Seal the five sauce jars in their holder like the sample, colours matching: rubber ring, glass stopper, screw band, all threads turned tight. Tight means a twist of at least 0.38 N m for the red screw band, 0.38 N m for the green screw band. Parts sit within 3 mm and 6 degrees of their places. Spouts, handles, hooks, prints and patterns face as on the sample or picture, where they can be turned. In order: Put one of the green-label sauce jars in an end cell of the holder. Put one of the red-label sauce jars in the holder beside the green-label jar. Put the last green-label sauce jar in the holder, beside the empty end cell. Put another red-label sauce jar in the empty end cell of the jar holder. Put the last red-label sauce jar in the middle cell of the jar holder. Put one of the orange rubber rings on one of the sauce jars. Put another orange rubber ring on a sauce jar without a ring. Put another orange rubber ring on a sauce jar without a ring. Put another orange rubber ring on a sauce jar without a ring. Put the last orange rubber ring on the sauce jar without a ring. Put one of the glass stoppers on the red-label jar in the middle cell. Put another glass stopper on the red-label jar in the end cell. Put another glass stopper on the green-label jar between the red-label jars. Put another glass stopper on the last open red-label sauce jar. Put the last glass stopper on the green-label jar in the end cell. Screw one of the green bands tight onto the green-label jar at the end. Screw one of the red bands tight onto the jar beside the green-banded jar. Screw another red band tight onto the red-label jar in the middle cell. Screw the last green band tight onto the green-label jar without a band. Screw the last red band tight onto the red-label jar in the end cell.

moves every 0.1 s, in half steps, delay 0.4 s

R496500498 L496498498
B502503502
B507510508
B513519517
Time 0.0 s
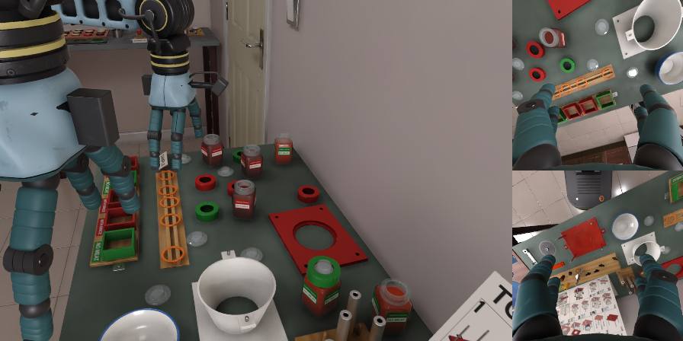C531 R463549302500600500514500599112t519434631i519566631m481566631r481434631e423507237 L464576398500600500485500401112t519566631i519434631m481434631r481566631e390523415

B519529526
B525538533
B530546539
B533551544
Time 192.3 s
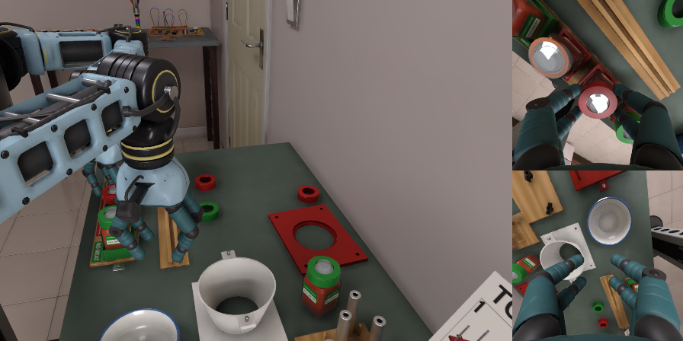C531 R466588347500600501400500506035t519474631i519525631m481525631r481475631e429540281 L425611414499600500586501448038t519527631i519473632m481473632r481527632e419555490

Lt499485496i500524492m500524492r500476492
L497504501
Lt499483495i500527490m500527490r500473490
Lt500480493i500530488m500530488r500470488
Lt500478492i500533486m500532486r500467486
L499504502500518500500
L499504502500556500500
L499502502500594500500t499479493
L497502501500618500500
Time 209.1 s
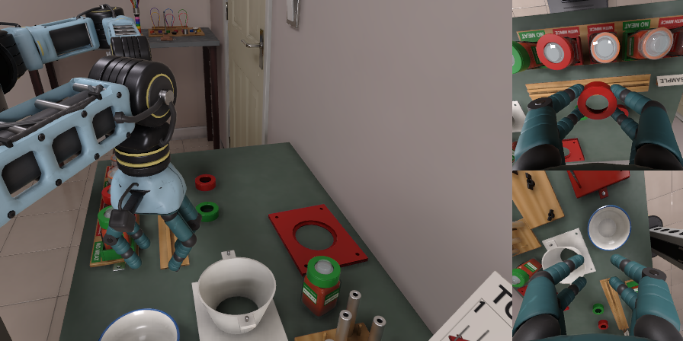C531 R460588343500600500400500507035t519474631i519525631m481525631r481475631e420540277 L432600433500600500485500599034t519524630i519474631m481474630r481525631e396545501

hold
hold
hold
hold
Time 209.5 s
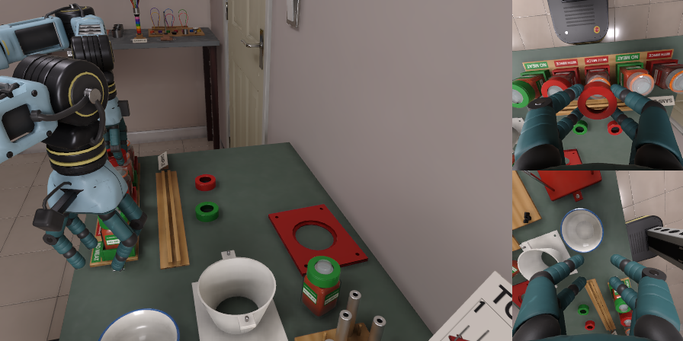C531 R447587343500600501400500507035t519474631i519525631m481525631r481475631e410540276 L419600433500600500485500599034t519524630i519474631m481474630r481525631e386545501

hold
hold
hold
L501508503
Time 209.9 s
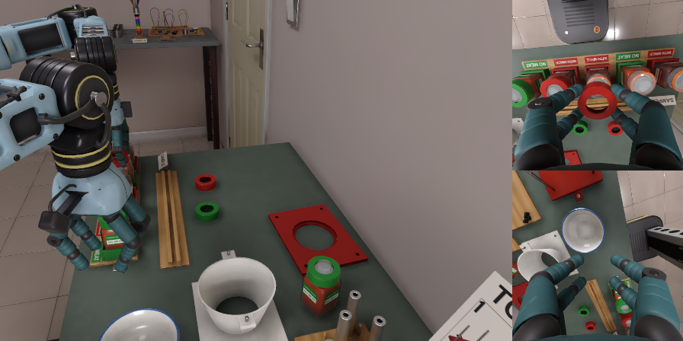C531 R449588343500600501400499507035t519474631i519525631m481525631r481475631e410540276 L421600433499600500485500599034t519524630i519474631m481474630r481525631e386545501

L499514502
L498514504
hold
L499504502
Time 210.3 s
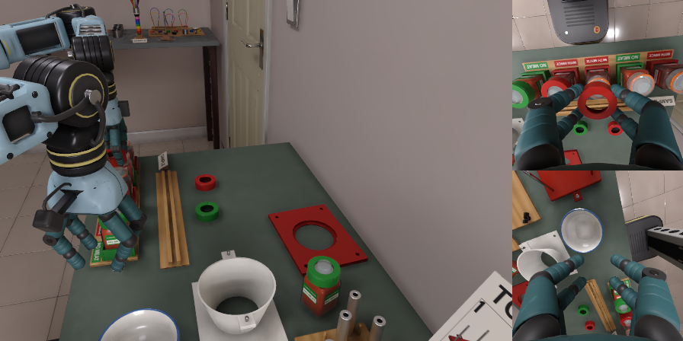C531 R448588343500600501400500507035t519474631i519525631m481525631r481475631e410540276 L420600433500600500485500599034t519524630i519474631m481474630r481525631e386545501

hold
Lt499483495i501530487m501530487r501471488
hold
hold
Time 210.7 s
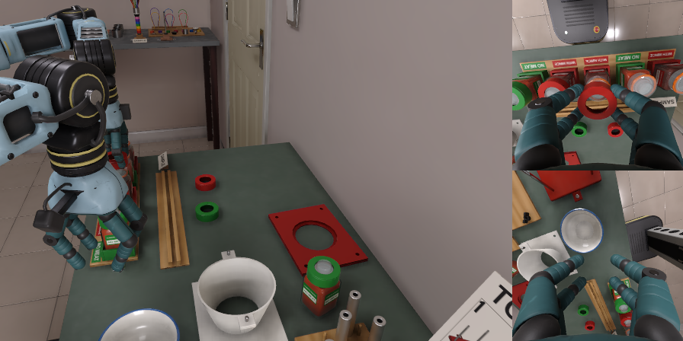C531 R448588343500600501400500507035t519474631i519525631m481525631r481475631e410540276 L421602433500600500485500599034t519524630i519474631m481474630r481525631e386546501

hold
L496508500
L495516502498500499500
L495522502
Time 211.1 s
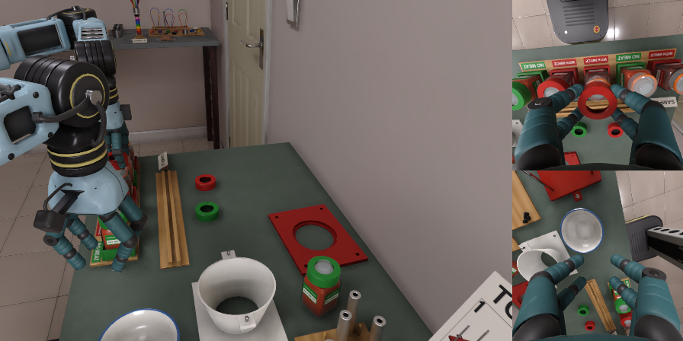C531 R448588343500600501400500507035t519474631i519525631m481525631r481475631e410540276 L421602433500600500485500599034t519525630i519475630m481475630r481525631e386546501

L495524502
L497520501
L497518501
L497512501
L497510501
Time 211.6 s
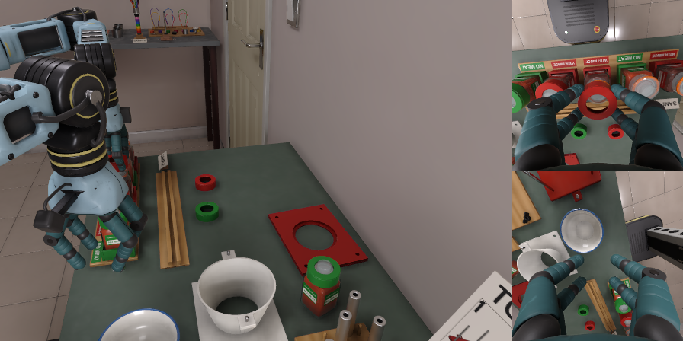C531 R448588343500600501400500507035t519474631i519525631m481525631r481475631e410540276 L420605433500600500485500599034t519525630i519475630m481475630r481525631e386547502

L497508501
L497506501
L497504501
L497504501
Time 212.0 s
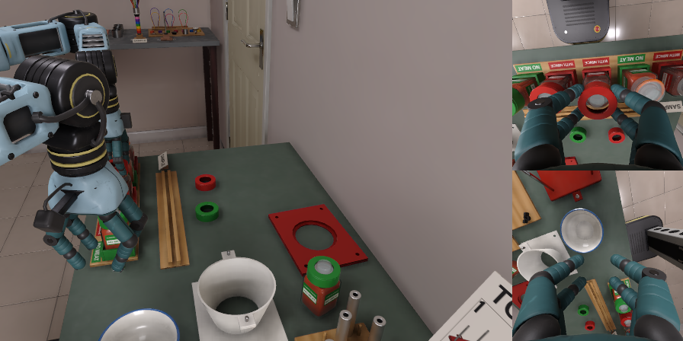C531 R448588343500600501400500507035t519474631i519525631m481525631r481475631e410540276 L420607433500600499485500599034t519525630i519475630m481475630r481525631e386548502

L498504499
L498504499
L498504499
L498504499
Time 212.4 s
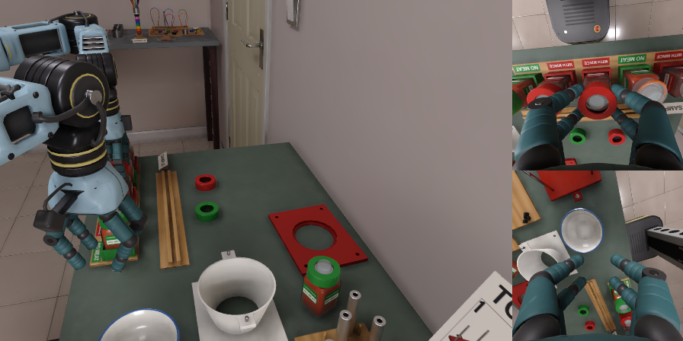C531 R448588343500600501400500507035t519474631i519525631m481525631r481475631e410540276 L420608433500600499485501599034t519525630i519475630m481475630r481525631e386549502

L498506499
hold
hold
L497502501
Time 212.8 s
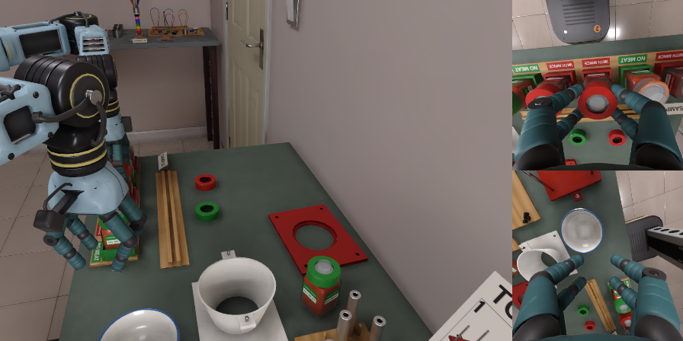C531 R448588343500600501400500507035t519474631i519525631m481525631r481475631e410540276 L420609433500600499485501599034t519525630i519475630m481475630r481525631e386549502

hold
hold
hold
L497500501500506500500
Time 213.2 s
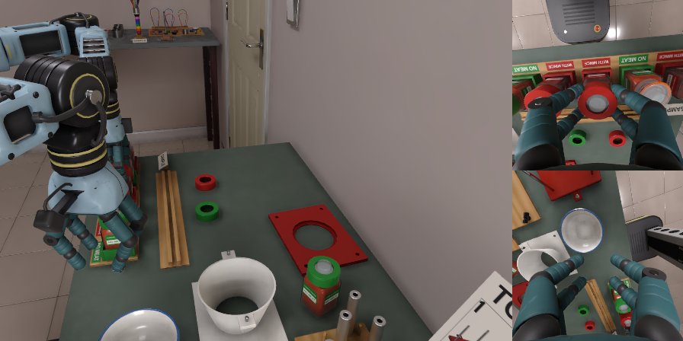C531 R448588343500600501400500507035t519474631i519525631m481525631r481475631e410540276 L420610433500600500485500599034t519525630i519475630m481475630r481525631e386549502

L498500499500542500500
L498502499500586500500
L498504499500620500500
L497504501501636498500
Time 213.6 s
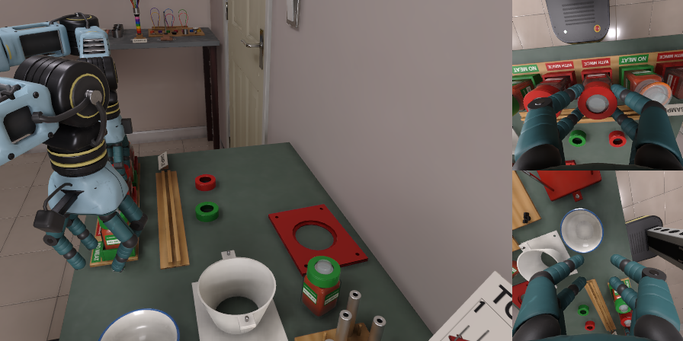C531 R448588343500600501400500507035t519474631i519525631m481525631r481475631e410540276 L420610433500600499485501599034t519525630i519475630m481475630r481525631e386549502

L497504501501644498500t500479493i500532487m500531487r500468487
L497506501500646500500
L497504501500646500500
L497504501500646500500
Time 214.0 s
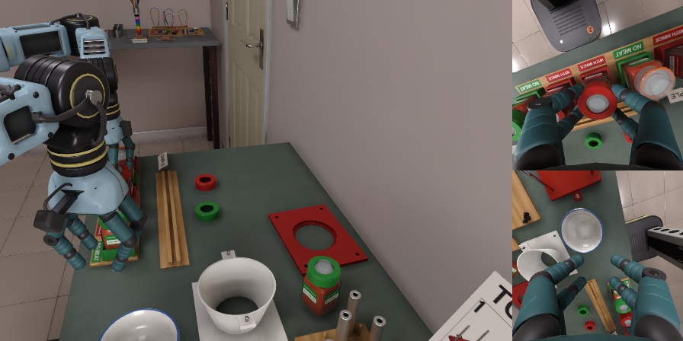C531 R448588343500600501400500507035t519474631i519525631m481525631r481475631e410540276 L420610433500600500527500596034t519525630i519475630m481475630r481525631e386550501

L497502501500646500500
L496502500500648500500
L496502500500648500500
L496502500501648498500
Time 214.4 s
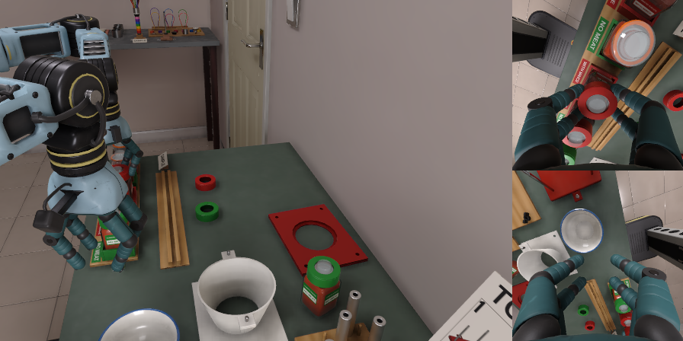C531 R448588343500600501400500507035t519474631i519525631m481525631r481475631e410540276 L420611433500600500581500558034t520524630i519475630m481475630r481525631e386551502

L496504500501648498500
L497504501501646498500
L497502501500646500500
L497502501500646500500
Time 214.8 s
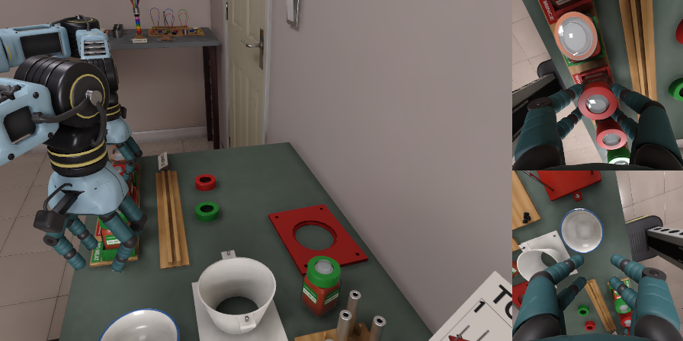C531 R448588343500600501400500507035t519474631i519525631m481525631r481475631e410540276 L420611433500600499597500474034t520524630i519475630m481475630r481525631e386551502

L497504501500648500500
L497504501500648500500
L497504501500648500500
L497502501500646500500
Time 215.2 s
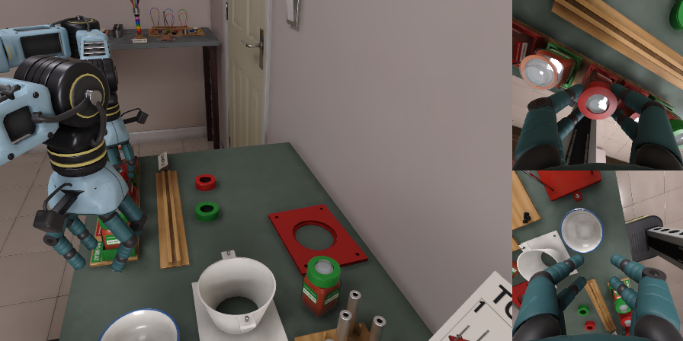C531 R448588343500600501400500507035t519474631i519525631m481525631r481475631e410540276 L420611433500600500551500414034t520524630i519475630m481475630r481525631e386552501

L497502501500646500500
L497502501498646499500
L497504501498648499500
L497504501498648499500
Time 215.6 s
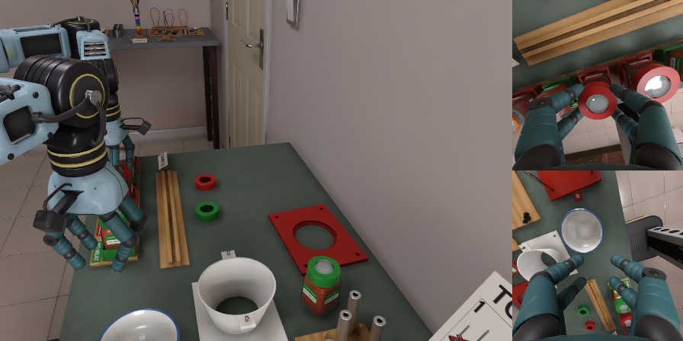C531 R448588343500600501400500507035t519474631i519525631m481525631r481475631e410540276 L420611433500600500475500403034t520524630i519474630m481475630r481525631e386552501

L497502501500648500500
L497502501500646500500
L497502501500646500500
L497502501500646500500
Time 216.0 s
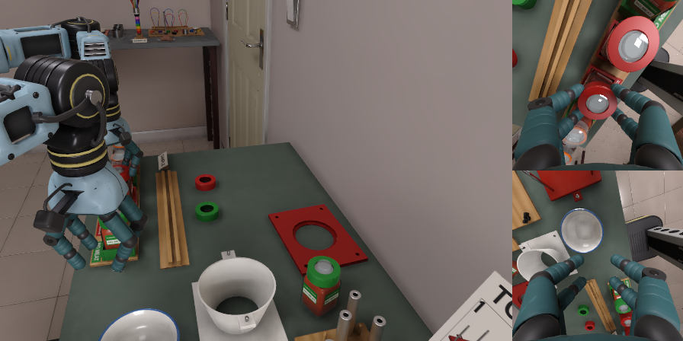C531 R448588343500600501400500507035t519474631i519525631m481525631r481475631e410540276 L420611433500600500414500449034t520524630i519474630m481475630r481525631e386552502

L497502501500648500500
L496502500500640500500
L496502500500604500500
L496502500500562500500
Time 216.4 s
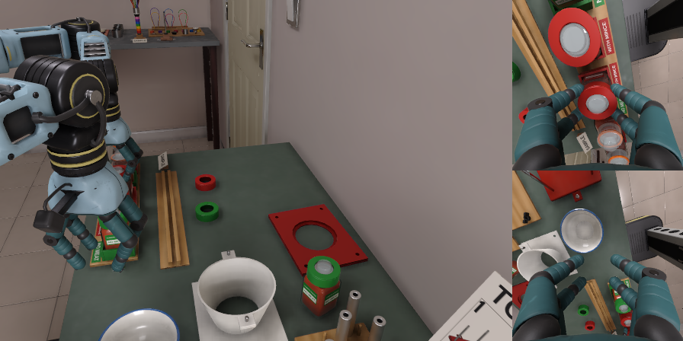C531 R448588343500600501400500507035t519474631i519525631m481525631r481475631e410540276 L420611433500600500403500524034t520524630i519474630m481475630r481525631e386552502

hold
hold
hold
hold
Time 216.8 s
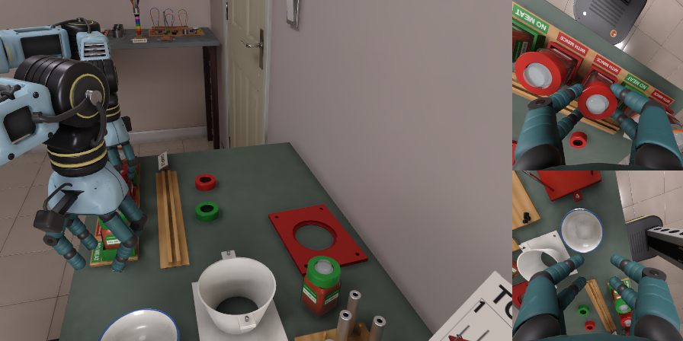C531 R448588343500600501400500507035t519474631i519525631m481525631r481475631e410540276 L420611433500600500440500580033t520524630i519474630m481475630r481525631e386553502

hold
hold
L497500501500484500500t499481494i500530488m500530488r500470488
L497500501500462500500t499490497i500519494m500518494r500482494
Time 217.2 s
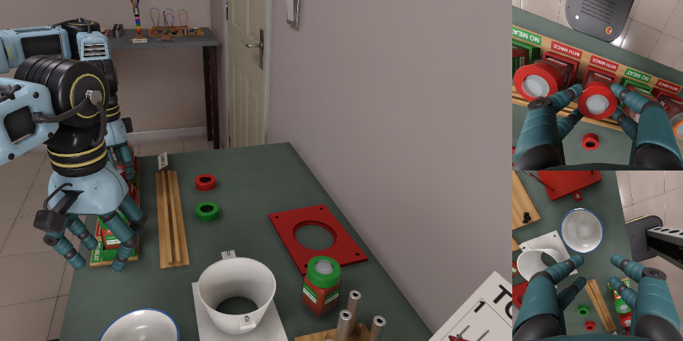C531 R448588343500600501400500507035t519474631i519525631m481525631r481475631e410540276 L420611433500600500446500584033t520524630i519474630m481475630r481525631e386553502

L497498501500426500500t499503501i500501500m500501500r500499500
L497498501500390500500t499509501i500492501m500492501r500508501e499500502
L498498499500366500500t499509501i500491501m500491501r500509501
L497498501498354499500t499508500i500491500m500491500r500509500
L497498501498350499500t500503500i500496500m500496500r500504500
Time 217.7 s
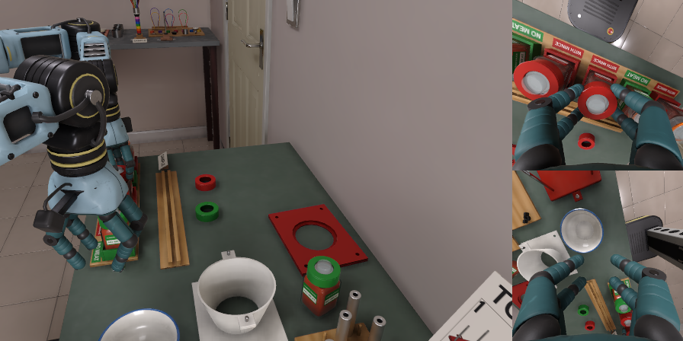C531 R448588343500600501400500507035t519474631i519525631m481525631r481475631e410540276 L420611433500600500434500575036t519526630i519474631m481474630r481526631e386553502

L497498501498348499500i500499500m500499500r500501500e500498500
L497500501500348500500t500499500i500501500m500501500r500499500
L498500499500348500500t500499500
L498498499500348500500
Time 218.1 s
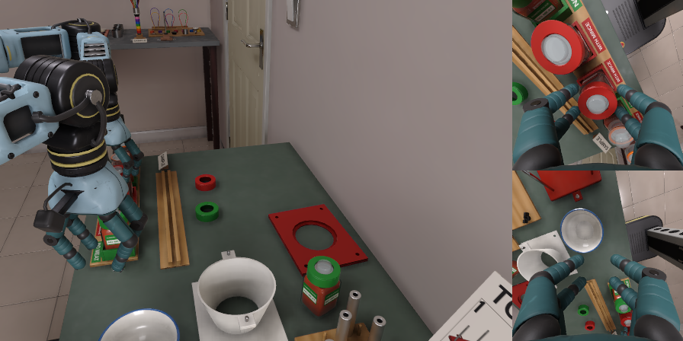C531 R448588343500600501400500507035t519474631i519525631m481525631r481475631e410539276 L420611433500600500401500512054t518535631i519465631m481465631r481535631e386553502

L498498499500348500500
L497498501500346500500
L497500501500346500500
L497500501500346500500
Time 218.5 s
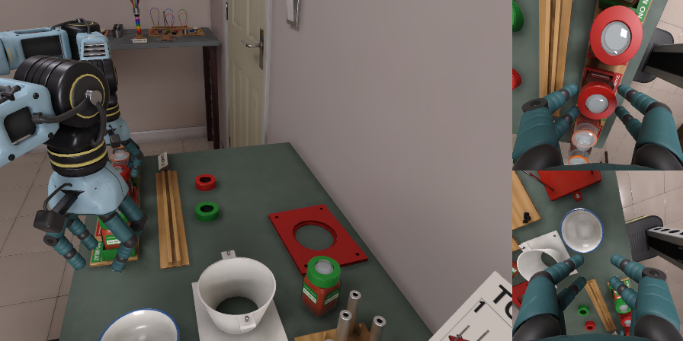C531 R448588343500600501400500507035t519474631i519525631m481525631r481475631e410541276 L420611433500600500423500436053t518534631i519466631m481465631r481535631e386553501

L499500502500348500500
L499500502500348500500e501498498
L497500501500348500500
L498500499500348500500
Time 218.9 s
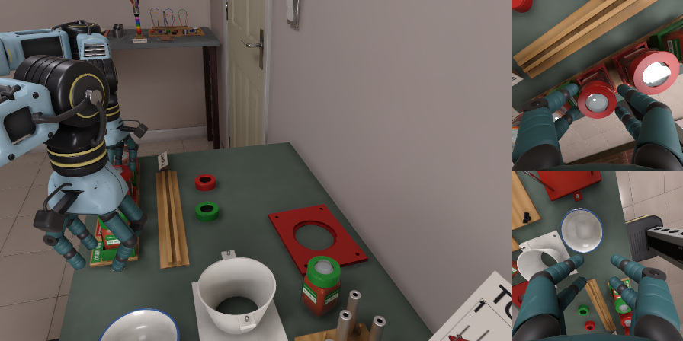C531 R448588343500600501400500507035t519474631i519525631m481525631r481475631e410541276 L420611433500600500494500400052t518534631i519466631m481466631r481534631e386554501

L498498499500354500500
L498498499500392500500
L497500501500436500500
L497500501
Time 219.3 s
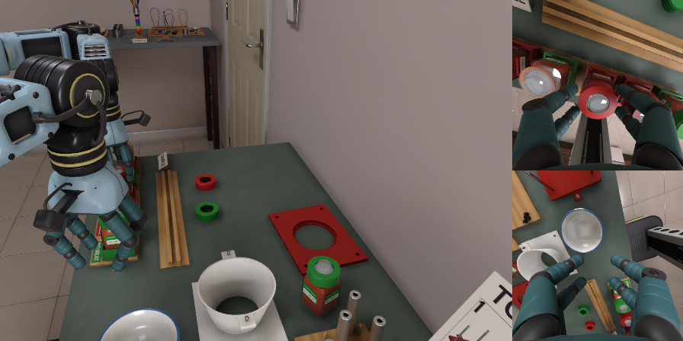C531 R448588343500600501400500507035t519474631i519525631m481525631r481475631e410540276 L420611433500600500568500427052t518534631i519466631m481466631r481534631e386554502

hold
hold
hold
Lt500494500i500506500m500506500r500494500
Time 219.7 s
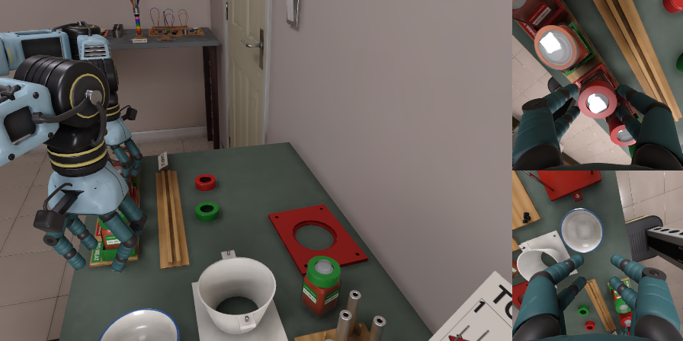C531 R448588343500600501400500507035t519474631i519525631m481525631r481475631e410540276 L420611433500600500594500465052t518534631i519466631m481466631r481534631e386555502

Lt500488500i500512500m500512500r500488500
Lt500488500i500512500m500512500r500488500
Lt500497499i500505499m500505499r500495499
Lt500491497i500515495m500513496r500487495
L497502501t500486495i500523491m500522492r500479492
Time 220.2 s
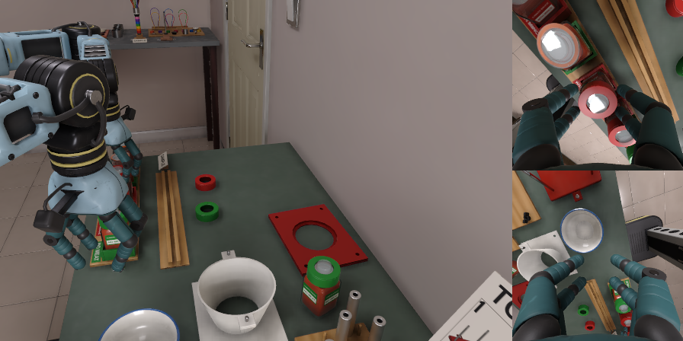C531 R448588343500600501400500507035t519474631i519525631m481525631r481475631e410540276 L420611433500600500594500466047t518531631i519468631m481468631r481532631e386555502

L497502501i500522493m500521493
L497504501i500521493
L497504501m500519494
L497506501
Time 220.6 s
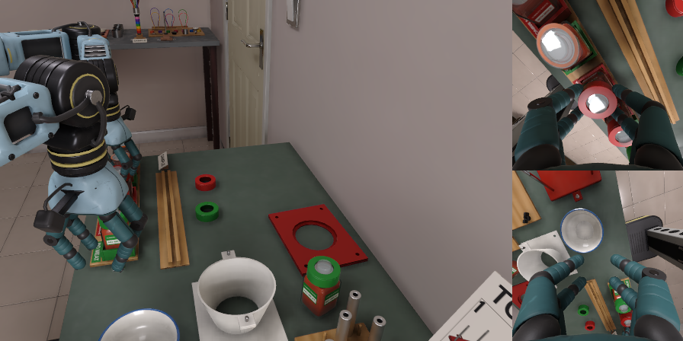C531 R448588343500600501400500507035t519474631i519525631m481525631r481475631e410540276 L420611433500600500594500466036t519526630i519474631m481475630r481526631e386555502

Lt500485495i500524491m500522492r500477492
L497504501t500483494i500527489m500525490r500474490
L497504501500508500500t500481494i500530488m500528489r500471489
L497502501500546500500r500471488
L497502501500590500500
L497504501501626498500t499479493i500532487m500530487r500469487
R497498501 L497504501501644498500
L497502501500652500500
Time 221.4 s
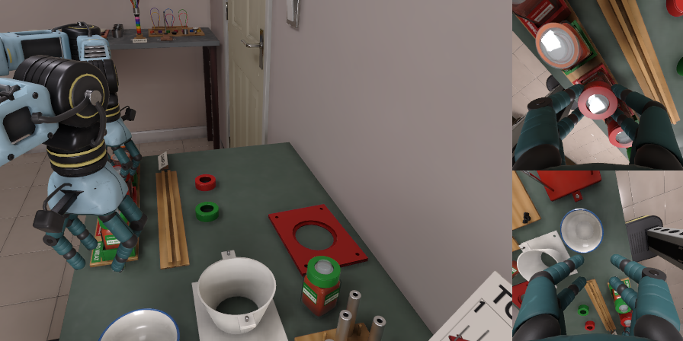C531 R448588343500600501400500507035t519474631i519525631m481525631r481475631e410540276 L420611433500600500593500464035t519525630i519474631m481475630r481525630e386555502

L498504499500654500500
L498504499500656500500
L497502501500656500500
L497502501500656500500
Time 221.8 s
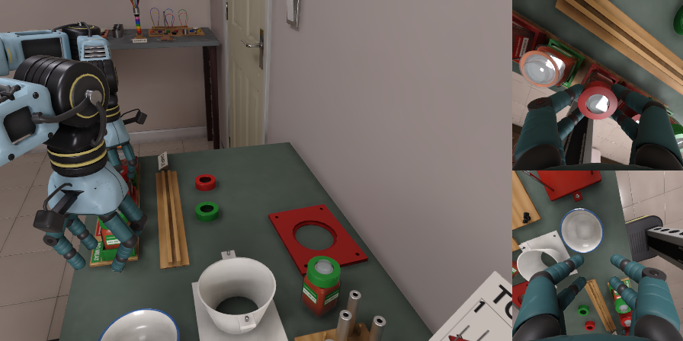C531 R448588343500600501400500507035t519474631i519525631m481525631r481475631e410540276 L420611433500600500555500416035t519525630i519474631m481475630r481525630e386555502

L497504501500652500500
L497504501498640499500
L497502501498626499500
L497504501500606500500
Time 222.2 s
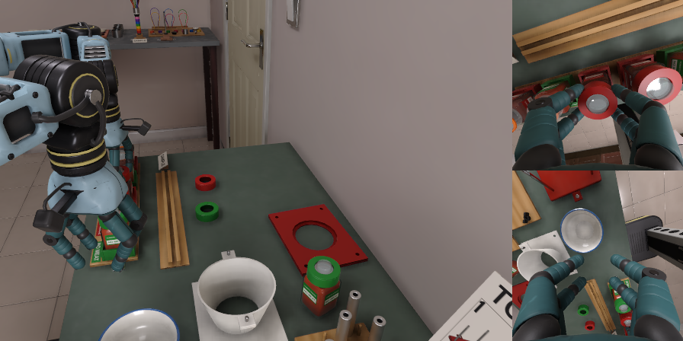C531 R448588343500600501400500507035t519474631i519525631m481525631r481475631e410540276 L420612433500600500477500403035t519525630i519474631m481475630r481525630e386555501

L497504501500590500500
L497502501500574500500
L498502499500562500500
L498504499500554500500
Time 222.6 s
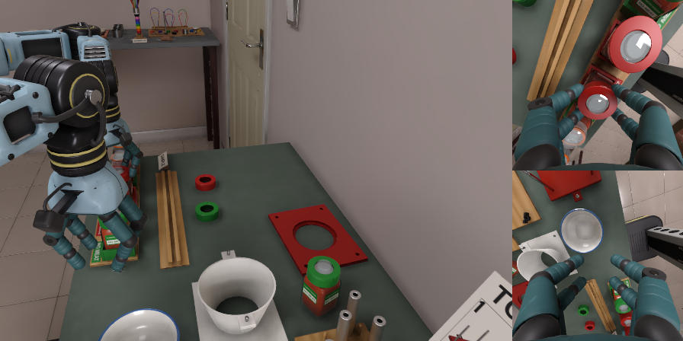C531 R448588343500600501400500507035t519474631i519525631m481525631r481475631e410540276 L420612433500600500418500443035t519525630i519474631m481475630r481525630e386555502

L496504498500550500500
L496504498500548500500
L496502498500548500500
L496502498500548500500
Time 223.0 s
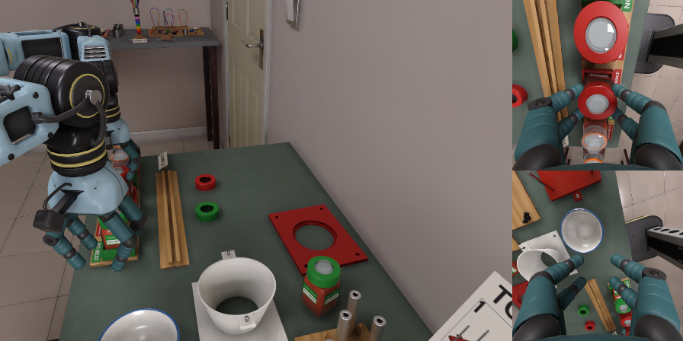C531 R448588343500600501400500507035t519474631i519525631m481525631r481475631e410540276 L420612433500600500402500479035t519525630i519474631m481475630r481525630e386555502

L496504498500548500500
L496504498500548500500
L496502498500548500500
L496502498500548500500
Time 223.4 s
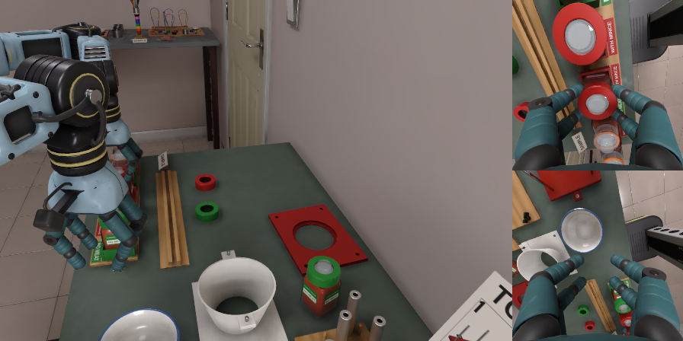C531 R448588343500600501400500507035t519474631i519525631m481525631r481475631e410540276 L420612433500600500400500503035t519525630i519474631m481475630r481525630e386555502

L496504498499546502500
L498500499500492500500
hold
hold
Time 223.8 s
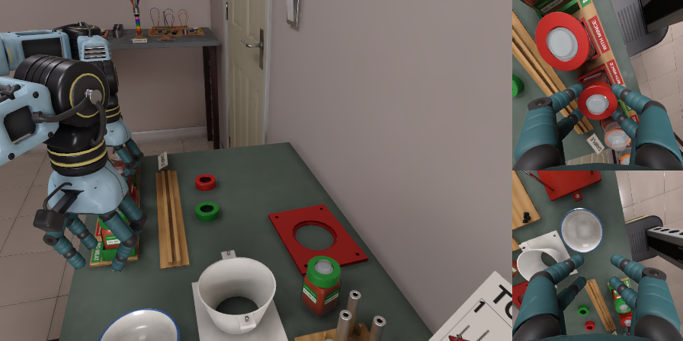C531 R448588343500600501400500507035t519474631i519525631m481525631r481475631e410540276 L420612433500600500404500527035t519525630i519474631m481475630r481525630e386555502

hold
hold
hold
hold
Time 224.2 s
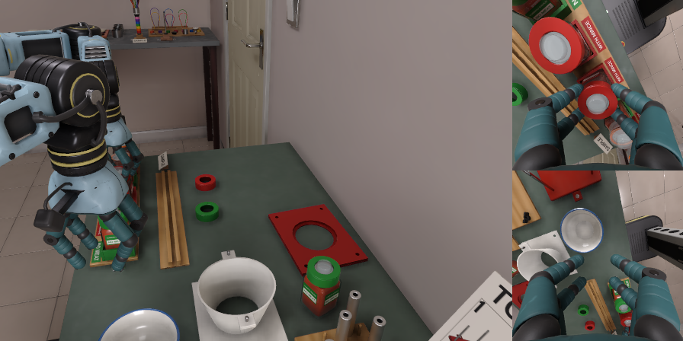C531 R448588343500600501400500507035t519474631i519525631m481525631r481475631e410540276 L420612433500600500404500528035t520525630i519474631m481476630r481525630e386555502

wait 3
L497498501t499481494i500530488m500528489r500471488
L497494501t499491498i500517495m500515496r500484495
L497480501t499503501i500500499m500498501r500501500
L500464500500494500500t499509501i500493500m500491501r500509501
L514440498500460500500t499509500i500492500m500490500r500510500
L532430494500420500500t499507500i500493500m500491500r500509500
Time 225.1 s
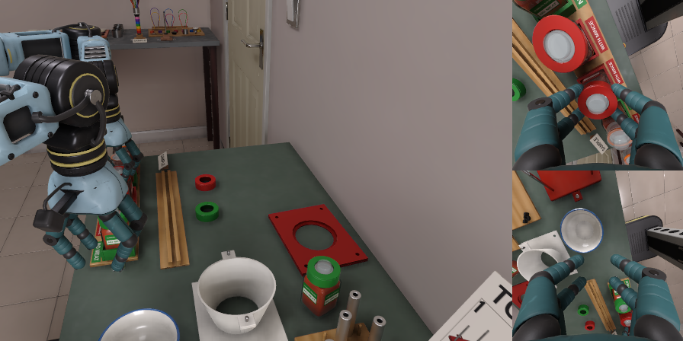C531 R448588343500600501400500507035t519474631i519525631m481525631r481475631e410540276 L420612433500600500403500526035t520525630i519474631m481476630r481525630e386555502

L561446490500382500500t499502500i500497500m500496500r500503500
L583472485500360500500m500499500e544482461
L599498485500348500500t500499500m500501500r500499500
L606516484499342497500
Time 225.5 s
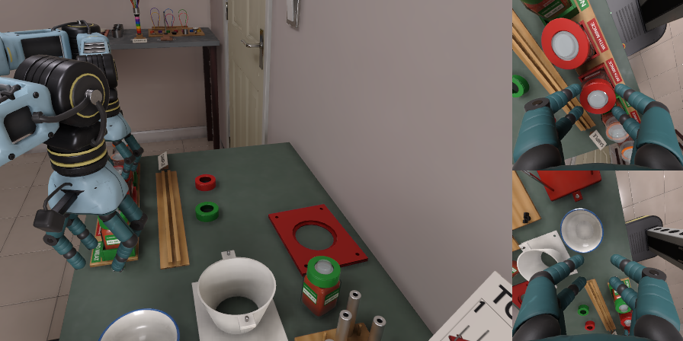C531 R448588343500600501400500507035t519474631i519525631m481525631r481475631e410540276 L421606433500600500401500517050t519534631i519468631m481468631r481533631e387553501

L606528484499340497500
L606536485499340497500
L606538485501340498500
L606540485501340498500
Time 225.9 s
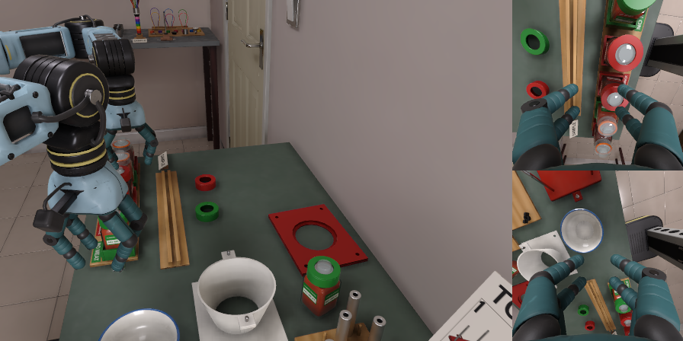C531 R448588343500600500400500507035t519474631i519525631m481525631r481475631e410540276 L434601431499600500415499447053t518534631i519466631m481465631r481535631e394551494

L604544485502340496500
L601550485502344496500
L589554488502358496500
L572556491502378496500
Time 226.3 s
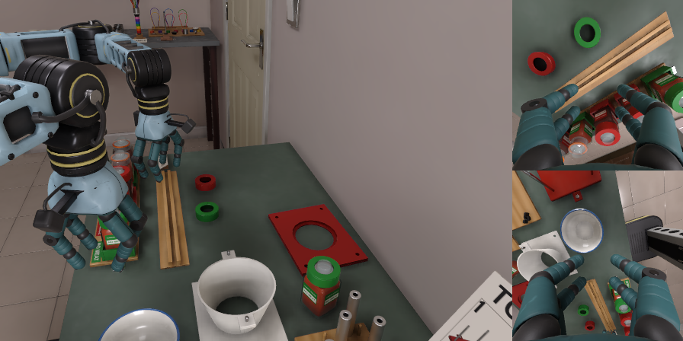C531 R448588343500600500400500507035t519474631i519525631m481525631r481475631e410540276 L451606428499600500484499401052t518534631i519466631m481466631r481535631e402553484

L550550494502414496500
L529542496500450496500
L513528500
hold
